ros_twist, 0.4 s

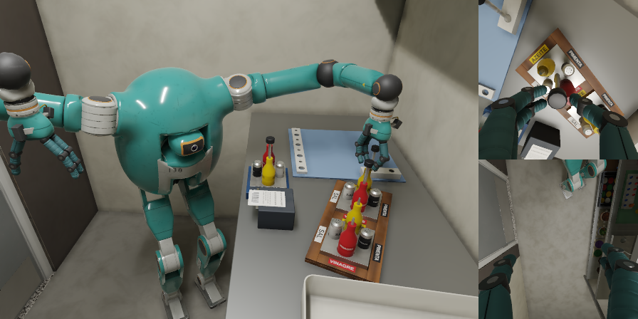R 271 -387 286, 0 0 -100, 50 87 0, 126, tips 0 -75 146, 12 74 147, -12 74 147. L 502 463 182, 2 0 -100, 99 -16 2, 34, tips 0 26 145, 12 -25 147, -12 -25 147. Base. Camera 1045 -288 707, -75 41 -53, 48 88 0

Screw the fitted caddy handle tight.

right_twist: {linear: {x: 0.000, y: 0.000, z: 0.000}, angular: {x: 0.00, y: 0.00, z: 0.00}}
right_gripper: {position: 0.126}
right_thumb: {thumb_x: 0.000, thumb_y: 0.000, thumb_z: 0.000}
right_index: {index_x: 0.000, index_y: 0.000, index_z: 0.000}
right_middle: {middle_x: 0.000, middle_y: 0.000, middle_z: 0.000}
left_twist: {linear: {x: 0.000, y: 0.003, z: 0.000}, angular: {x: -0.02, y: -0.01, z: 2.22}}
left_gripper: {position: 0.034}
left_thumb: {thumb_x: 0.000, thumb_y: 0.000, thumb_z: 0.000}
left_index: {index_x: 0.000, index_y: 0.000, index_z: 0.000}
left_middle: {middle_x: 0.000, middle_y: 0.000, middle_z: 0.000}
cmd_vel: {linear: {x: 0.000, y: 0.000}, angular: {z: 0.000}}
